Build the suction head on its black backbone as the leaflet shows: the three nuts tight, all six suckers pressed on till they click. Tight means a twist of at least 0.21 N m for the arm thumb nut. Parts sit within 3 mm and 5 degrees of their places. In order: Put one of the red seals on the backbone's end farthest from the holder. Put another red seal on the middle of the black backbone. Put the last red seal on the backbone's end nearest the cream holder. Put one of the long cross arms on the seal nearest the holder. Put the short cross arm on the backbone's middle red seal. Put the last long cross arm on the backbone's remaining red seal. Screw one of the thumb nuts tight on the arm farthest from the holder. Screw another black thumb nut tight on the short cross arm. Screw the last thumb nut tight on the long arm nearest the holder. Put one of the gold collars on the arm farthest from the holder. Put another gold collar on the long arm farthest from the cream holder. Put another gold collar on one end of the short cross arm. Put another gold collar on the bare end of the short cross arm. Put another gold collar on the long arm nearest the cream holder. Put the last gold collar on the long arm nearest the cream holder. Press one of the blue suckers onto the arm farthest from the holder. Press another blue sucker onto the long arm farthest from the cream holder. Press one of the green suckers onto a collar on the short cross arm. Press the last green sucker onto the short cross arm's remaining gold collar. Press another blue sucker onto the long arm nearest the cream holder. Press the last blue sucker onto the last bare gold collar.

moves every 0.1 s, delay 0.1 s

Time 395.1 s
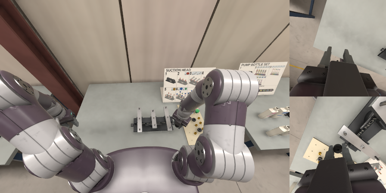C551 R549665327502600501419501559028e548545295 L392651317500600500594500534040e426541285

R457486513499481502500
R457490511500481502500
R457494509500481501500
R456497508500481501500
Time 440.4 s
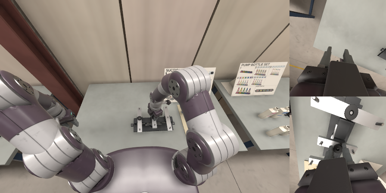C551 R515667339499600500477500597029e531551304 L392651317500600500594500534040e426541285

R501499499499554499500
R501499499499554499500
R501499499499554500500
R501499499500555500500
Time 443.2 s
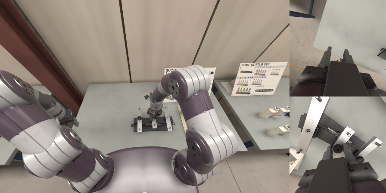C551 R515667339500600499448499415038e530551305 L392651317500600500594500534040e426541285

R501499499500444501500
R501499499500444501500
R501499499500444501500
R501500499500444501500
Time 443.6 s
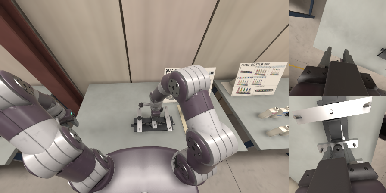C551 R515667339499600499529500404038e531551305 L392651317500600500594500534040e426541285

R501500499501445501500
R501499499501445500500
R501499499500444500500
R501499499500444500500
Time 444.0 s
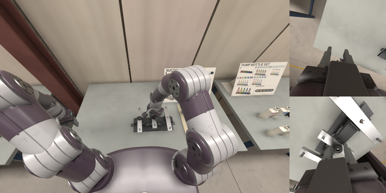C551 R515667339500600500594500467038e531551305 L392651317500600500594500534040e426541285

R501500499500445501500
R501500499500444501500
R501499499500444500500
R501499499500444500500
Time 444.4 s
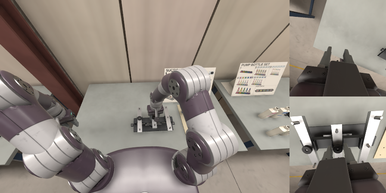C551 R515667339499600500592501538038e531551305 L392651317500600500594500534040e426541285

R501499499500444500500
R501499499500445501500
R501499499500445501500
R501500499501444500500
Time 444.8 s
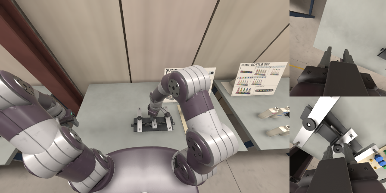C551 R515667339499600499524501597038e531551305 L392651317500600500594500534040e426541285

R501500499501444500500
R501499499500444501500
R501499499500444501500
R501499499500445501500
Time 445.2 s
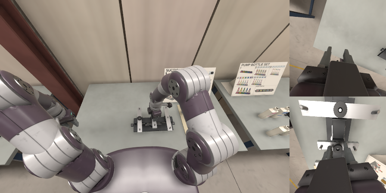C551 R515667339499600499452500588038e531551305 L392651317500600500594500534040e426541285

R501499499500444500500
R501499499501444500500
R501500499501445501500
R501500499500449501500
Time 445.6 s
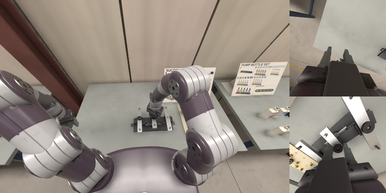C551 R515667339500600500401500514038e531551305 L392651317500600500594500534040e426541285

R501499499500467501500
hold
hold
R501500499500500500478
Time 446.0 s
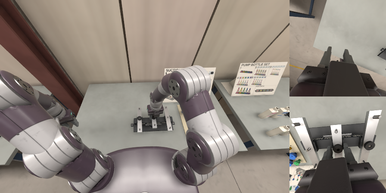C551 R515667339499600499401499484038e531551305 L392651317500600500594500534040e426541285

hold
hold
hold
hold
hold
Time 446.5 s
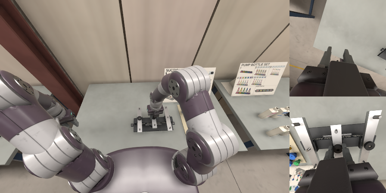C551 R515667339499600499401499484029e531551305 L392651317500600500594500534040e426541285

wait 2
R501499499500523500500
R501499499500547499500
R501499499500556499500
R501499499500556499500
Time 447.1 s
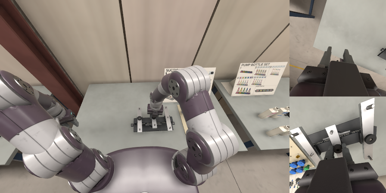C551 R515667339499600500404499528029e531551305 L392651317500600500594500534040e426541285

R501499499500555499500
R501499499499555499500
R502499499499556499500
R502499499499556499500
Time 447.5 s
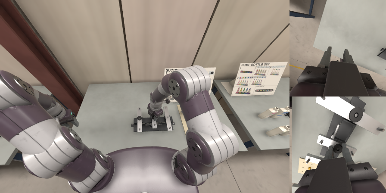C551 R515667339499600500456499590029e531551305 L392651317500600500594500534040e426541285

R501499499499556499500
R501499499499556499500
R501499499499556500500
R501499499499556500500
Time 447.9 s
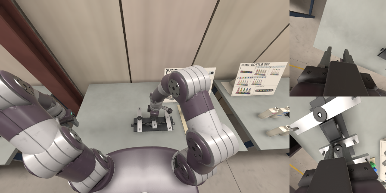C551 R515667339499600500538500593029e531551305 L392651317500600500594500534040e426541285

R501499499499556500500
R501499499499556500500
R501499499499556500500
R501499499499555500500
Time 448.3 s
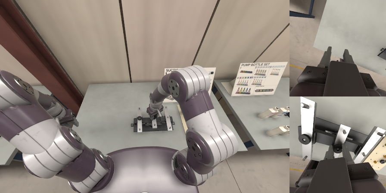C551 R515667339500600500594500534029e530551305 L392651317500600500594500534040e426541285

R501499499500555500500
R501499499500556500500
R501499499500556500500
R501499499500556499500
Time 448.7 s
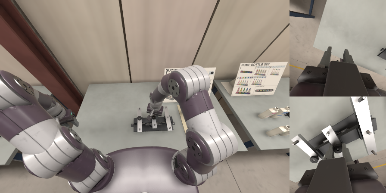C551 R515667339499600500588500453029e531551305 L392651317500600500594500534040e426541285

R501499499500556499500
R501499499500556499500
R501499499499555499500
R501499499499555499500
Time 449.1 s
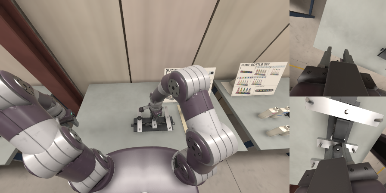C551 R515667339499600500524500403029e530551305 L392651317500600500594500534040e426541285

R501499499500556500500
R501499499500556500500
R501499499499556500500
R501499499499552500514
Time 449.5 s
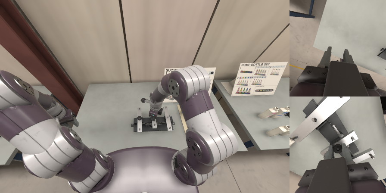C551 R515667339499600500444500417029e531551305 L392651317500600500594500534040e426541285

R501499499500532500509
R501499499500508500500
R501499499500479500500
R501499499500456500500
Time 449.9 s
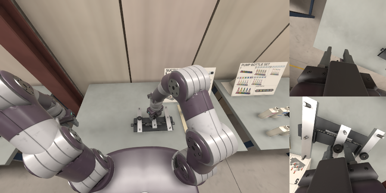C551 R515667339499600500425499434038e530551305 L392651317500600500594500534040e426541285

R501500499500445500500
R501500499500444500500
R501499499500444501500
R501499499500444501500
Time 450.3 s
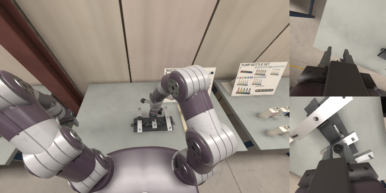C551 R515667339500600500487500401038e530551305 L392651317500600500594500534040e426541285

R501499499500444501500
R501499499500444500500
R501499499500445500500
R501500499500444501500
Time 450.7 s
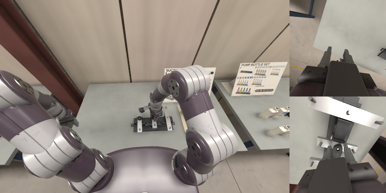C551 R515667339500600500565500424038e530551305 L392651317500600500594500534040e426541285

R501500499500444501500
R501499499500444500500
R501499499500444500500
R501499499500445501500
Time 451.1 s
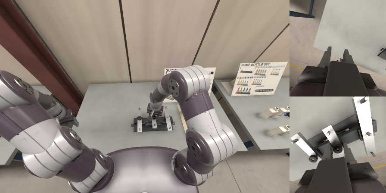C551 R515667339500600500600500498038e530551305 L392651317500600500594500534040e426541285

R501500499500445501500
R501499499500444500500
R501499499500444500500
R501499500500444501500
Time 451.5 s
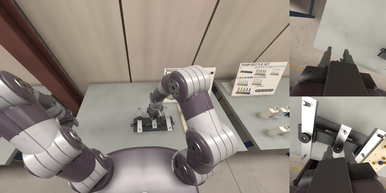C551 R515667339500600499569501573038e530551305 L392651317500600500594500534040e426541285

R501500499500444501500
R501500499501444501500
R501499499501445501500
R501499499501445500500
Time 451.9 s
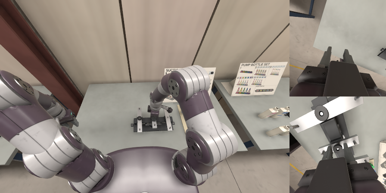C551 R515667339499600499492500600038e531551305 L392651317500600500594500534040e426541285

R501499499500444500500
R501499499500444500500
R501499499500444501500
R501500499500444501500
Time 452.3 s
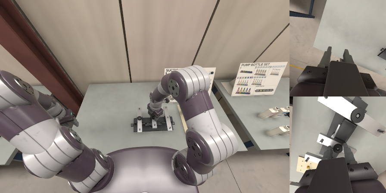C551 R515667339500600499421500561038e531552305 L392651317500600500594500534040e426541285

R501500499501445501500
R501499499501448501500
R501499499500467500500
hold
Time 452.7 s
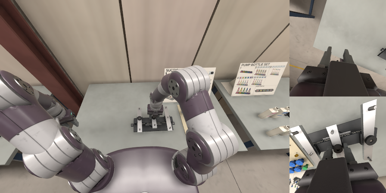C551 R515667339500600500401500486038e530552305 L392651317500600500594500534040e426541285

hold
R501499499500500501478
hold
hold
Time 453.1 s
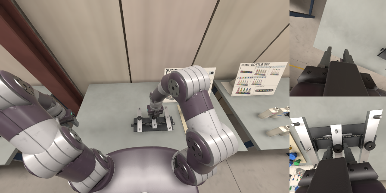C551 R515667339499600499401499484029e531552305 L392651317500600500594500534040e426541285

hold
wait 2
R501499499500524500500
R501499499500547499500
R501499499500555499500
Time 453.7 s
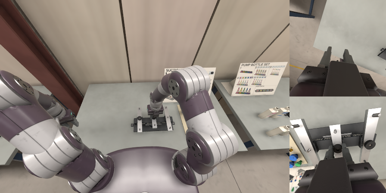C551 R515667339499600499400499508029e531552305 L392651317500600500594500534040e426541285

R501499499500555499500
R501499499500556499500
R501499499500556499500
R501499499499555499500
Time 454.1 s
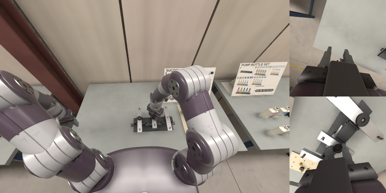C551 R515667339499600500439499579029e531551305 L392651317500600500594500534040e426541285

R501499499499556499500
R501499499499556499500
R501499499499556499500
R501499499499556500500
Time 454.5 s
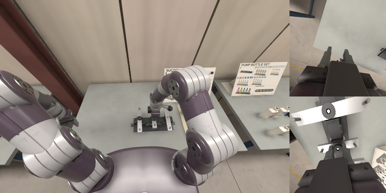C551 R515667339499600500517500598028e530551305 L392651317500600500594500534040e426541285

R501499499499556500500
R501499499499556500500
R501499500499556500500
R501499500500556500500
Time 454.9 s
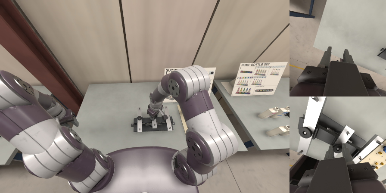C551 R515667339500600500585500553028e530552305 L392651317500600500594500534040e426541285

R501499500500556500500
R501499500500556500500
R501499500500556500500
R501499500500556500500
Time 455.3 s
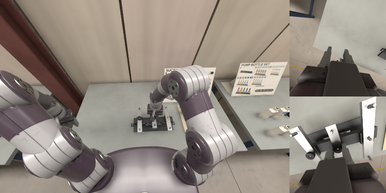C551 R515667339499600499596500472028e530552305 L392651317500600500594500534040e426541285

R501499500500555499500
R502499500500555499500
R502499500500556499500
R502499500500556499500
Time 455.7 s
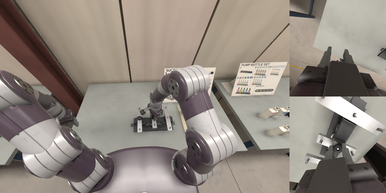C551 R515667339499600500544500410028e531551305 L392651317500600500594500534040e426541285

R502499499500556499500
R502499499499556499500
R502499499499556499500
R502499499499556499500
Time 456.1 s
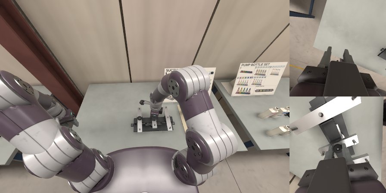C551 R515667339499600500463500407028e531551305 L392651317500600500594500534040e426541285

R502499499500552500514
R502499499500532500509
R501500499499508500500
R500500499500479500500
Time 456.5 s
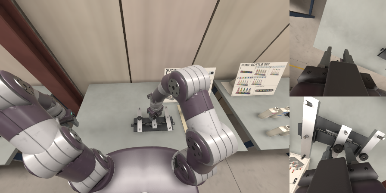C551 R515667339499600500418499443037e530551305 L392651317500600500594500534040e426541285

R501499499500456500500
R501499499500445500500
R501499499500444501500
R501500499500444501500
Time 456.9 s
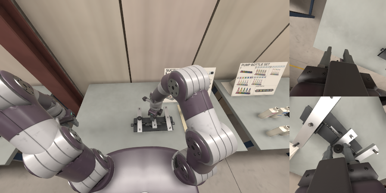C551 R515667339500600500467499406037e530552305 L392651317500600500594500534040e426541285

R501500499500444501500
R501499499500444501500
R501499499500444501500
R501499499501444500500
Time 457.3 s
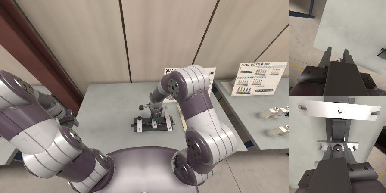C551 R515667339499600499557500418037e531552305 L392651317500600500594500534040e426541285

R501499499501444500500
R501499499500445501500
R501500499499445501500
R501500499500444500500
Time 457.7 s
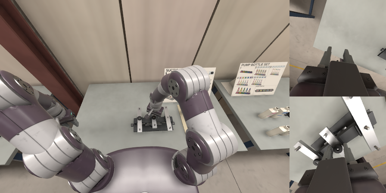C551 R515667339499600500597501477037e531552305 L392651317500600500594500534040e426541285

R501499499501444500500
R501499499500444501500
R501499499500444500500
R501499499500445500500
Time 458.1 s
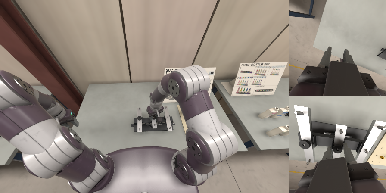C551 R515667339499600499582501557037e530552305 L392651317500600500594500534040e426541285

R501499499500445501500
R501500499500444501500
R501500499501444500500
R501499499501444500500
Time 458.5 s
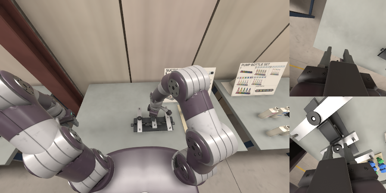C551 R515668339499600499513501599037e530552305 L392651317500600500594500534040e426541285

R501499499500444501500
R501499499500444501500
R501499499500444501500
R501499499500445500500
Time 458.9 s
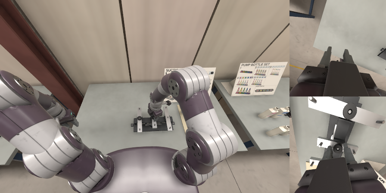C551 R515667339499600499435500576037e531552305 L392651317500600500594500534040e426541285

R501500499501445500500
R501500499501444501500
R501499499500448501500
R501499499500468501500
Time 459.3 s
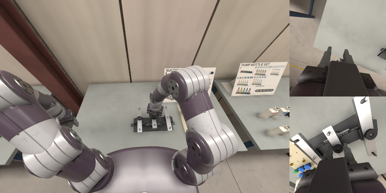C551 R515668339500600500400500504037e531552305 L392651317500600500594500534040e426541285

R501499499500488500500
hold
R500499499500501500479
hold
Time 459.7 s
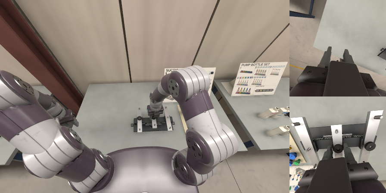C551 R515667339500600499401500484037e530552305 L392651317500600500594500534040e426541285

R501500499
hold
hold
hold
R501500499500523500500
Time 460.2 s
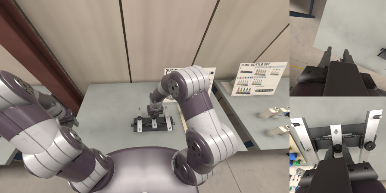C551 R515667339500600499401500485028e530552305 L392651317500600500594500534040e426541285

R501500499500546500500
R501500499500555500500
R501500499500556499500
R501500499500556499500
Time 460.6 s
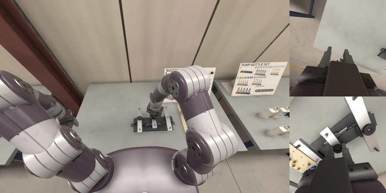C551 R515667339499600500418499557028e531552305 L392651317500600500594500534040e426541285

R501500499500555499500
R501500499500555499500
R501500499499556499500
R501500499499556499500
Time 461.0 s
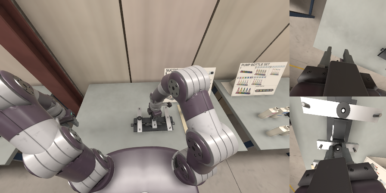C551 R515667339499600500486500599028e530552305 L392651317500600500594500534040e426541285

R501500499499556499500
R501500499499556500500
R501500499499556500500
R501500499499556500500
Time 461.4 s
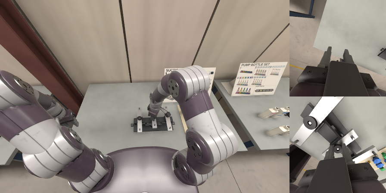C551 R515667339500600500572500570028e530552305 L392651317500600500594500534040e426541285

R501500499500556500500
R501500499500556500500
R501500499499556500500
R501500499499556500500
